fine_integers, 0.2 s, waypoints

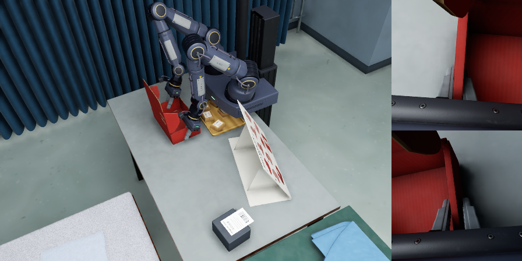R 400 -72 830, 47 13 -87, -1 -99 -16, 18. L 400 170 800, 42 3 -91, 4 -100 -1, 9. Base. Camera 827 1351 2132, -26 -64 -72, -90 43 -6
40011,-7212,82951,-29011,705,-7313,1842,40036,17020,80017,-30495,-582,-6711,893,0,0,0

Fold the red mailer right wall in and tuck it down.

39978,-6921,80565,-30338,58,-7654,0,40140,16567,80000,-30487,-422,-6939,0,1,10,2
